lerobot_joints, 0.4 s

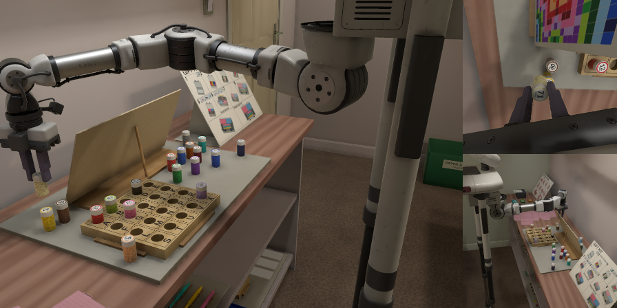R joints 21 97 -98 71 -82 85 -49, 849 151 139, 1 -2 -100, -99 -14 0, 25. Torso joints 673. Base. Camera 188 767 525, 29 -87 -39, -95 -31 -1
{"j1.pos": 20.8, "j2.pos": 96.9, "j3.pos": -98.2, "j4.pos": 71.1, "j5.pos": -81.9, "j6.pos": 85.1, "j7.pos": -48.8, "grip.pos": 23, "t1.pos": 672.8, "forward.pos": 0.0, "left.pos": 0.0, "turn_left.pos": 0.0}

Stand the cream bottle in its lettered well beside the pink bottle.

{"j1.pos": 28.1, "j2.pos": 99.7, "j3.pos": -96.8, "j4.pos": 95.3, "j5.pos": -81.3, "j6.pos": 83.2, "j7.pos": -32.1, "grip.pos": 17, "t1.pos": 672.8, "forward.pos": 0.0, "left.pos": 0.1, "turn_left.pos": 0.0}
